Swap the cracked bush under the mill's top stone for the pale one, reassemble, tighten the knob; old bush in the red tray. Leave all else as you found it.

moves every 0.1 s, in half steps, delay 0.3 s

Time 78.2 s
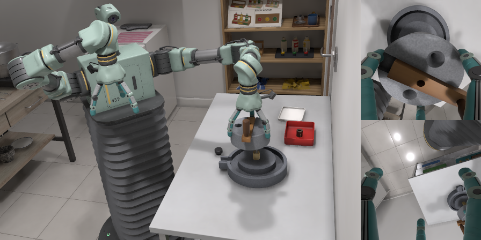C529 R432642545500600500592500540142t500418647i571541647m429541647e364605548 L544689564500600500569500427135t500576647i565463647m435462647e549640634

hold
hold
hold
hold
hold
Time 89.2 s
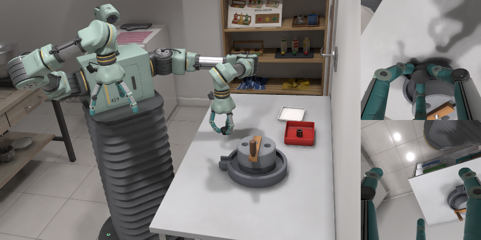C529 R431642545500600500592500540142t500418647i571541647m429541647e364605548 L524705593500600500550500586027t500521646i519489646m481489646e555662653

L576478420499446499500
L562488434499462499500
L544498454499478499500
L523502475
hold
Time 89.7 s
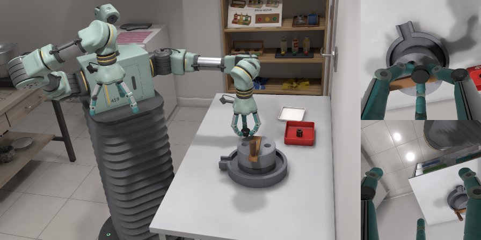C529 R431642545500600500592500540142t500418647i571541647m429541647e364605548 L542698573499600501502499600027t500521646i519489646m481489646e552658640

L499498499
hold
L497498500499500499500
hold
hold
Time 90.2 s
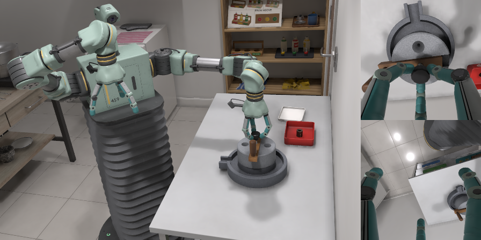C529 R431642545500600500592500540142t500418647i571541647m429541647e364605548 L549698567500600500492500600027t500521646i519489646m481489646e551657635

L497496503500498500500
L497500503500488500500
L497504503500480500500
L497506503500482500500
L499506501
L499508501
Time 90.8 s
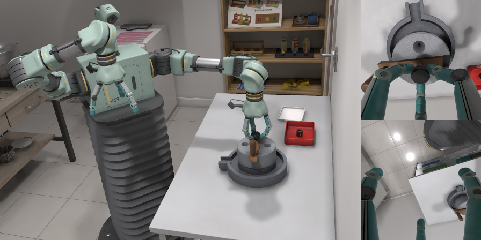C529 R431642545500600500592500540142t500418647i571541647m429541647e364605548 L549699567500600500488500599027t500521646i519489646m481489646e551657635

L499508501
hold
hold
hold
hold
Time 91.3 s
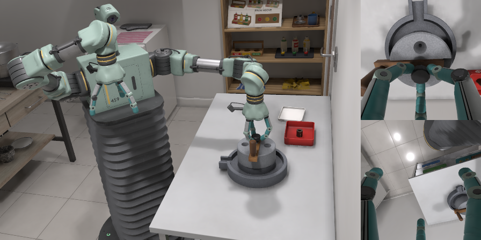C529 R431642545500600500592500540142t500418647i571541647m429541647e364605548 L549701567500600500482500598027t500521646i519489646m481489646e551659635

hold
L497496503500528500500i485509492m515510493
L497496503500560500500
L497496503500596500500
L497496503499616499500
L497496503499628499500
L497496503500634500500
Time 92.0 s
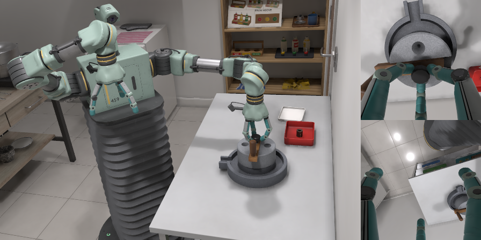C529 R431642545500600500592500540142t500418647i571541647m429541647e364605548 L549702567500600500497500600027t500521646i519489646m481489646e551659635

L496496501501636499500
L496496501500636500500i486511493m517509492
L496496501500636500500
L496496501500634500500
L496496501500634500500
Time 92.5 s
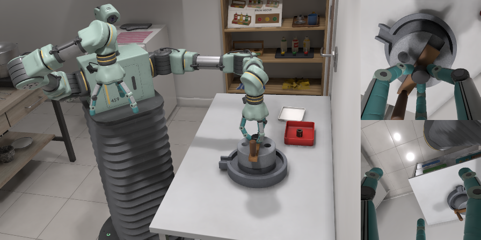C529 R431642545500600500592500540142t500418647i571541647m429541647e364605548 L549702567500600500580500560027t500521646i518488646m480490647e551654637

L497496503500636500500
L497496503500636500500
L497496503500636500500
L497496503500636500500
L497496503500636500500m517507492
